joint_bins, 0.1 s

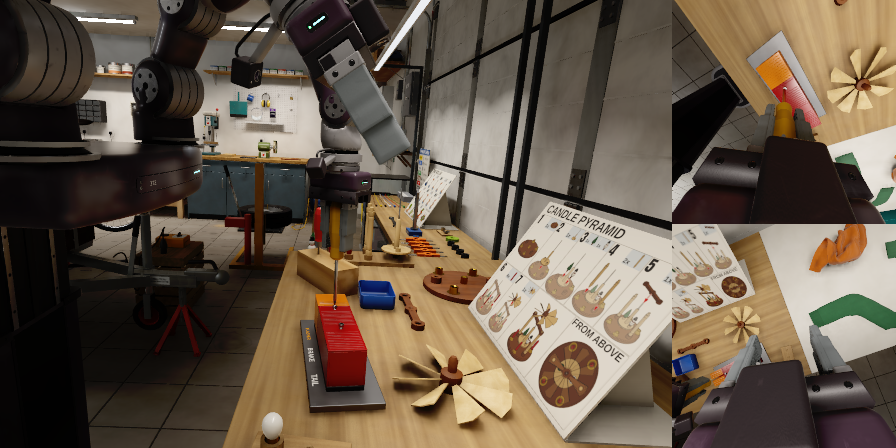R joints 11 -9 28 122 2 5 -2, 438 -262 380, 56 -10 -82, -18 -98 0, 70. L joints -23 24 34 96 0 26 77, 402 40 205, 1 0 -100, 81 -59 1, 27. Torso joints 871. Base. Camera 388 -634 386, 1 98 -22, 100 0 5

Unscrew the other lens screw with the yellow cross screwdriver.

128 128 128 128 128 128 128 190 128 129 128 127 128 129 87 0 128 128 128 128
